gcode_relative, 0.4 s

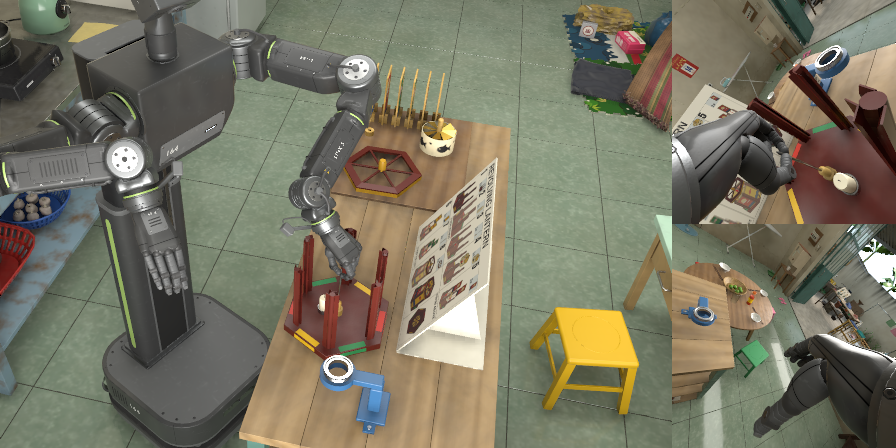R 433 -341 1199, 0 0 -100, 94 -34 -1, 81, tips 13 -10 103, 18 89 104, 3 90 105, -11 90 102, -24 88 86. L 554 13 979, 7 7 -99, -99 10 -6, 0, tips 15 -32 90, 16 -44 92, 5 -37 53, -8 -36 47, -18 -35 43. Base. Camera 1157 -877 2102, -43 61 -67, 79 62 6

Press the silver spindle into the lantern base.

T1 G91 G1 X-0.3 Y0.0 Z0.1
T2 G91 G1 X0.0 Y0.0 Z0.0 A0.0 B0.0 C0.0 S0.1
T2 M100 (thumb) 0.5 2.4 2.0
T2 M100 (index) -0.9 -1.6 1.9
T2 M100 (middle) 0.0 0.1 2.5
T2 M100 (ring) 0.1 1.4 2.4
T2 M100 (little) 0.4 0.9 2.0
